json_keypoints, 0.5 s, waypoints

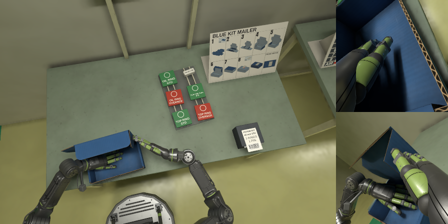R 396 -162 957, -33 94 -8, 94 34 6, 32, tips 56 104 74, 27 144 97, 4 159 94, -18 145 97, -40 123 85. L 435 48 789, 2 4 -100, -22 97 4, 31, tips 56 -104 75, 26 -143 97, 5 -157 98, -18 -145 98, -40 -123 85. Base. Camera 252 -264 1945, 33 -7 -94, -21 -98 0
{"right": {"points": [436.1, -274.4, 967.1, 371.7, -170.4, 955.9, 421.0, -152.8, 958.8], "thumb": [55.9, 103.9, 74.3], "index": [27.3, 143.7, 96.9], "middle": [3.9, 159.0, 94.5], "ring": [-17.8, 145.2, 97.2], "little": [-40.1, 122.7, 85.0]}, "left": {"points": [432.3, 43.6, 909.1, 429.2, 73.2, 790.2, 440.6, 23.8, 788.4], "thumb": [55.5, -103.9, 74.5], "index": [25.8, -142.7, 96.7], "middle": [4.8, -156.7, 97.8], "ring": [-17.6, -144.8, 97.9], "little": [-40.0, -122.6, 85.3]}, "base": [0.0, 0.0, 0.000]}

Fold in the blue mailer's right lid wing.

{"right": {"points": [465.9, -221.1, 963.4, 407.1, -114.3, 952.4, 452.3, -99.8, 955.3], "thumb": [56.2, 103.9, 75.1], "index": [27.1, 143.7, 96.7], "middle": [4.8, 149.1, 106.8], "ring": [-17.9, 146.1, 95.7], "little": [-40.0, 122.3, 85.1]}, "left": {"points": [433.5, 39.3, 886.6, 425.7, 76.3, 771.3, 433.4, 41.9, 765.3], "thumb": [55.0, -104.2, 74.3], "index": [23.3, -136.9, 103.7], "middle": [10.5, -124.5, 124.0], "ring": [-18.6, -142.5, 100.6]}, "base": [-0.1, 0.2, 0.001]}
